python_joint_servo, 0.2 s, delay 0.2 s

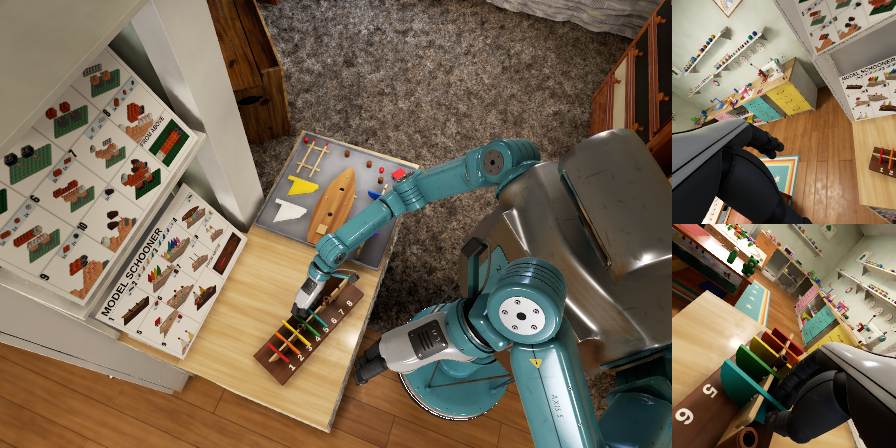R joints 25 28 -30 80 43 -44 -11, 533 -214 79, 10 7 -99, 88 47 12, 13, tips 15 33 124, 21 61 126, 4 61 126. L joints 121 16 -61 84 77 -115 63, 448 71 670, 0 0 -100, -100 0 0, 96, tips 15 12 123, 21 -106 124, 4 -106 125. Torso joints 402. Base. Camera 568 146 1273, -15 -44 -88, -95 33 0
right.servo_j([0.435, 0.494, -0.519, 1.399, 0.746, -0.773, -0.194])
right.gripper.move(0.013)
right.move_thumb(0.015, 0.033, 0.124)
right.move_index(0.021, 0.061, 0.126)
right.move_middle(0.004, 0.061, 0.126)
left.servo_j([2.115, 0.282, -1.062, 1.472, 1.351, -2.009, 1.102])
left.gripper.move(0.096)
left.move_thumb(0.015, 0.012, 0.123)
left.move_index(0.021, -0.106, 0.124)
left.move_middle(0.004, -0.106, 0.125)
torso.move(0.402)
base.move(0.000, 0.000, 0.000)

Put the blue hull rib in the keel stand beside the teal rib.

right.servo_j([0.418, 0.571, -0.485, 1.528, 0.778, -0.852, -0.157])
right.move_index(0.021, 0.060, 0.126)
left.servo_j([2.116, 0.280, -1.062, 1.471, 1.351, -2.010, 1.103])
